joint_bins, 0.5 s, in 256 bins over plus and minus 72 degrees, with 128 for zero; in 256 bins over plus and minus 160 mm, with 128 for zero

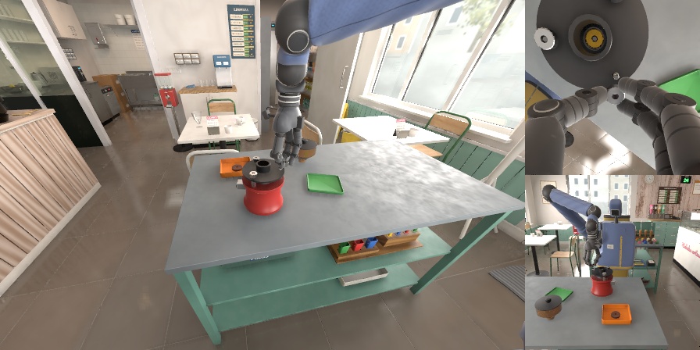R joints 144 31 -125 118 -66 38 -145, 640 -151 1042, 0 0 -100, 71 -70 1, 11, tips 0 -17 177, 15 16 178, -15 17 178. Torso joints 501. Camera 143 -15 1335, 82 -10 -57, -12 -99 0

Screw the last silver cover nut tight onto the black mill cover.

127 126 128 126 128 128 128 0 128 128 128 128 128 128 128 128 128 128
